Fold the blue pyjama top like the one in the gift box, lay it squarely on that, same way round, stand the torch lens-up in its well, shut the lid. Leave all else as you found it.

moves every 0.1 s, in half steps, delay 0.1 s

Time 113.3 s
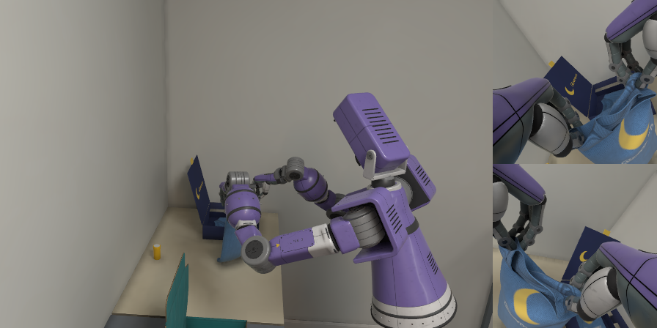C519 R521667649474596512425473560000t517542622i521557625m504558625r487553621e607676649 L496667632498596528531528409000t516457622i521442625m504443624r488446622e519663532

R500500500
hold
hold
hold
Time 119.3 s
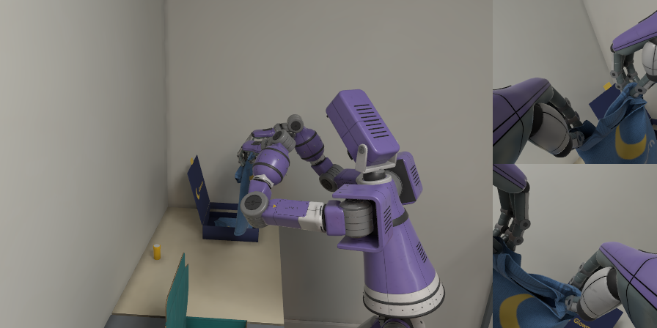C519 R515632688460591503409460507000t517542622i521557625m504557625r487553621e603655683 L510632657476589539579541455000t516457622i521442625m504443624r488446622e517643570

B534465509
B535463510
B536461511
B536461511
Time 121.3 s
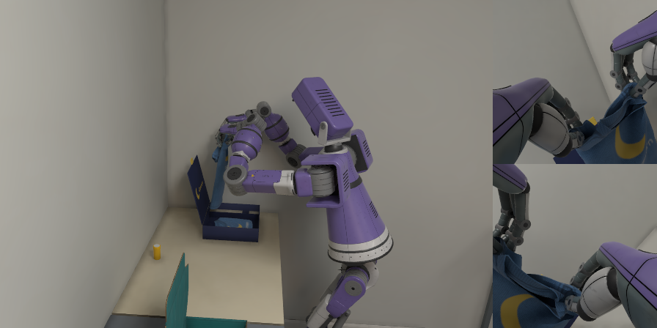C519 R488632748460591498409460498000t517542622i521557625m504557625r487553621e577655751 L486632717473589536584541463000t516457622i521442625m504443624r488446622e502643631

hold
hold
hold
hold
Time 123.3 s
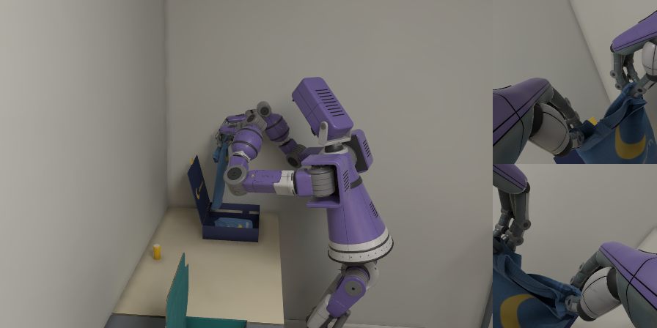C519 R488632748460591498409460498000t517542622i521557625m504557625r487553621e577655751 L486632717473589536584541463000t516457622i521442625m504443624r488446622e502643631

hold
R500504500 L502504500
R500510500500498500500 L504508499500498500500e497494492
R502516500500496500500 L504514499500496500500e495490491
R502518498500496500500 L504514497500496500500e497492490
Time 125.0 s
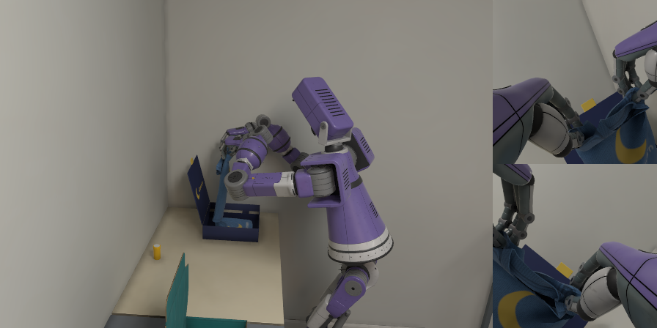C519 R489649747460591494410459487000t517542622i521557625m504557625r487553621e583666750 L491646715468589532587541473000t516457622i521443625m504443624r488446622e503648630

L502506500500498500500
hold
hold
hold
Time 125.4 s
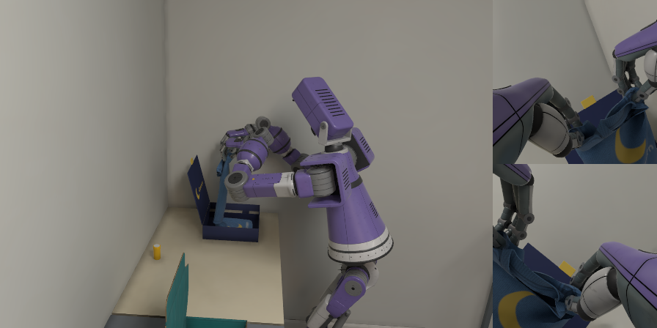C519 R489650746460591493410459486000t517542622i521557625m504557625r487553621e583666750 L491648715468589532588541475000t516457622i521443625m504443624r488446622e503649630

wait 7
R500506500 L500504498
R502512498502500500500 L500510498
R502516498 L502516498500500498500
R502518498 L502520498
R502524498500500498500 L501524496
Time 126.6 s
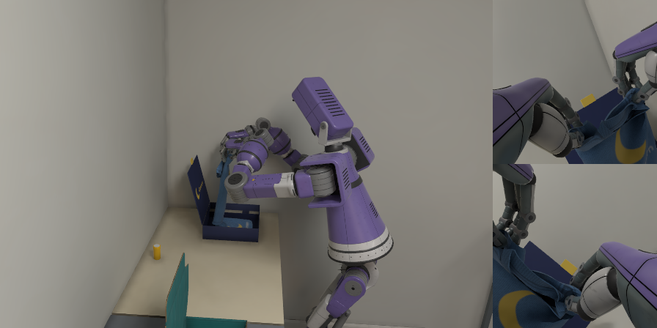C519 R489652746460591494410459486000t517542622i521557625m504557625r487553621e585668750 L491650715468589532588540475000t516457622i521443625m504443624r488446622e504651629

R501526496 L501524496500500498500
R503524495500500498500 L504524497
R504524497 L504526499
R506524499500500498500 L506526499498500498500
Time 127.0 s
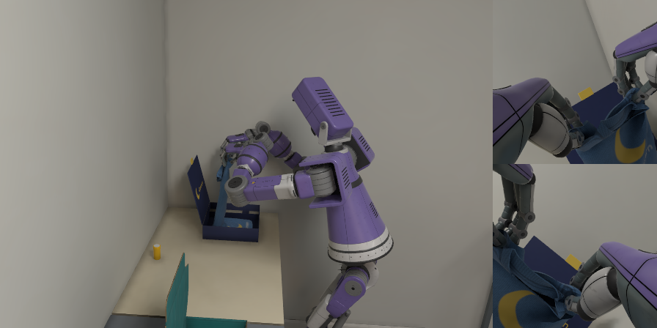C519 R490657745461592494409460486000t517542622i521557625m504557625r487553621e586670749 L492654714469590532588539475000t516457622i521443625m504443624r488446622e504653628

R510524500501500496500 L508524499497502496500e499508496
R514524500501502496500 L512524500499502496500e499508496
R518524499501502494500 L516524500499502494500
R522522501501502494500 L520526501499504494500
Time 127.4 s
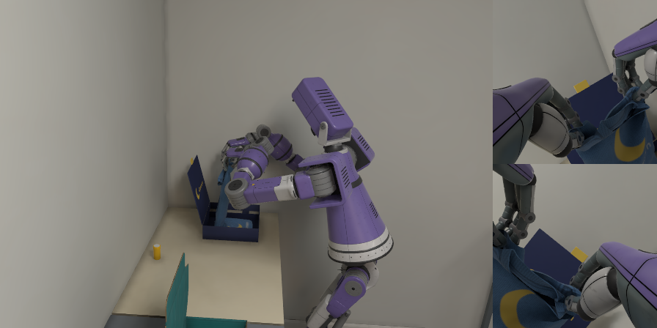C519 R492663745463593495408463486000t517542622i521557625m504557625r487553621e589673749 L494660714471591531589537473000t516457622i521443625m504443624r488446622e504656627

R527524502501504494500 L522526501499504494500
R527524502501504494500 L522528501497504494500
R526526500501504494500 L522526501497504492500
R526526500501502494500 L522526501
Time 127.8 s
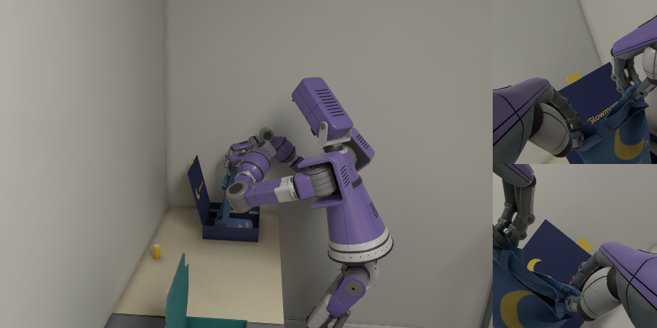C519 R497668746467594496406467488000t517542622i521557625m504557625r487553621e595675750 L499666714476592531590533470000t516457622i521443625m504443624r488446622e506660627

R526526500499502494500 L524526500499502494500
R526526500499502492500 L525528502497502494500
R526528500501502492500 L523530503497504494500
R528530500501502494500 L522530501497504494500
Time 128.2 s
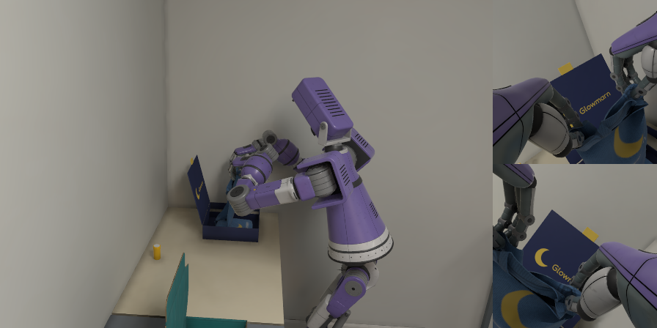C519 R503673745472596497405472490000t517542622i521557625m504557625r487553621e600678750 L504672715481594530590529468000t516457622i521443625m504443624r488446622e507663628

R528530500501504494500 L524532498499502492500e508512499
R531530501501504494500 L528532500499502492500
R531532501501502494500 L529534502497502494500
R531536501499502492500 L529536502497504494500
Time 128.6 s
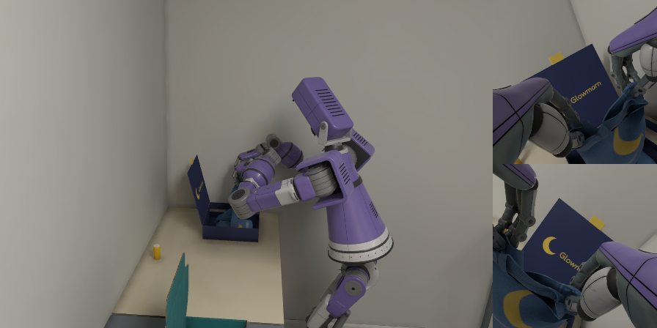C519 R509680746476597498403476492000t517542622i521556625m504557625r487553621e607680750 L509678714486595529591524466000t516457622i521443625m504443624r488446622e509666628

R531532501501502492500 L528534500497504494500
R530532499501502492500 L528534500497502492500
R530532499501502494500 L529532502497502492500
R531532501499504494500 L527532502497502494500
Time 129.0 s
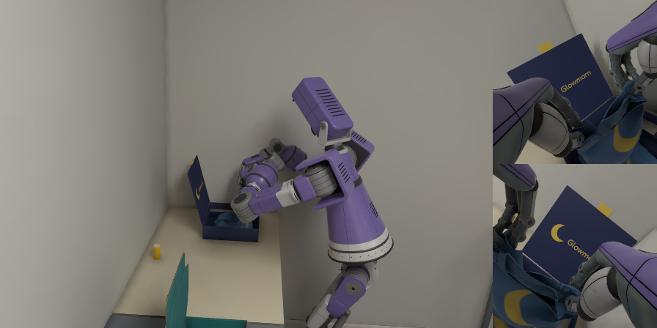C519 R516687746481598499402481493000t517542622i521556625m504557625r487553621e613681750 L515686714491596527591519464000t516457622i521443625m504443624r488446622e512671628

R531530501499502494500 L526530500499502494500
R526528500501502494500 L524530500499502494500
R524526498501502494500 L522528501497502496500e506510501
R522524499 L520526501497502496500
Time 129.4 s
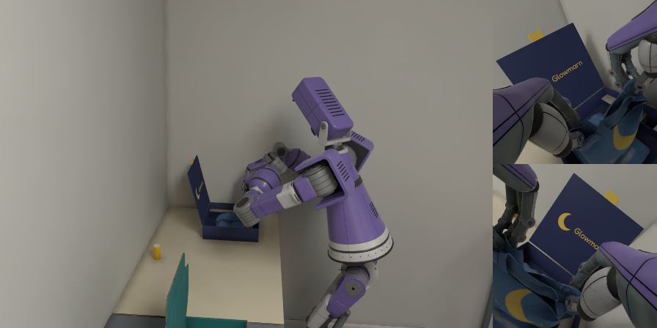C519 R521692746484599499401484495000t517542622i521556625m504557625r487553621e618682749 L520691715495596526591515462000t516457622i521443625m504443624r488446622e514674628

R520520501499502496500 L518520501499502496500
R516518502 L516518500499502496500
R512512500501500496500 L512512500
R508508499 L506508501
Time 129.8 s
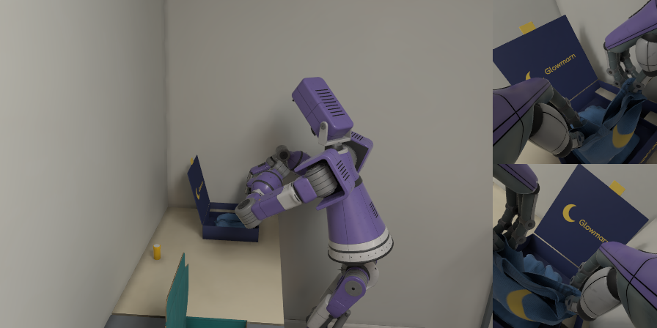C519 R526697746487599499401487497000t517542622i521556625m504557625r487553621e623683749 L524696715498597525591512461000t516457622i521443625m504443624r488446622e516676628

hold
hold
hold
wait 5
R500504498 L500504498500500498500
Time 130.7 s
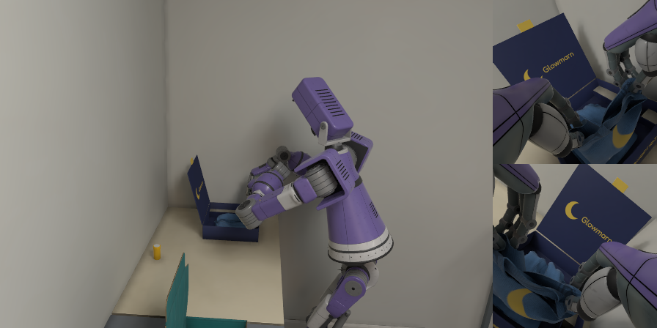C519 R527698746488599500401488496000t517542622i521556625m504557625r487553621e624683749 L525697715498597525591512461000t516457622i521443625m504443624r488446622e516676629

R498510498500502500500 L497510496
R497516494500502498500 L497516494498500498500
R495520495 L495520493498502498500
R495520493500500498500 L493522493
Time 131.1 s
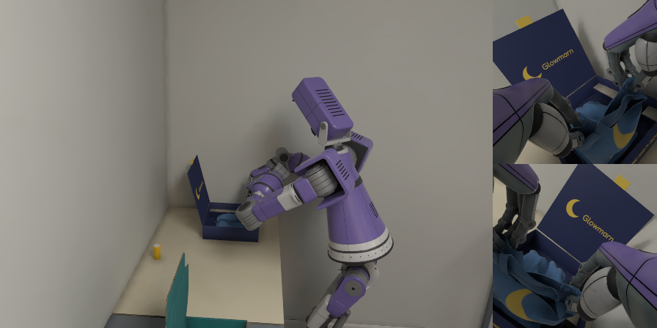C519 R526700745489599500401489497000t517542622i521556625m504557625r487553621e623684748 L524700714499597524591511460000t516457622i521443625m504443624r488446622e516677627

R495520493499500496500 L493522493499500496500
R493520495 L493520495499500496500
R491518497501502496500 L491518497499500496500
R490516498 L488516498
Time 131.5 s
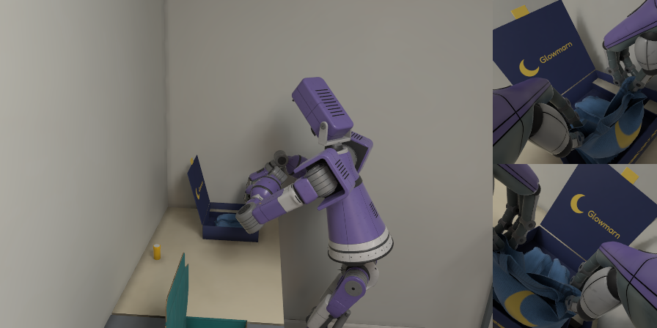C519 R525704744491600499400491497000t517542622i521556625m504557625r487553621e622685747 L523703713501597524591509460000t516457622i521443625m504443624r488446622e516679624

R486512498501500496500 L486512498497500496500
R482510499 L482512499e491492491
R478510499499500496500 L476510500497500496500
R474510500499500496500 L472510500499500496500
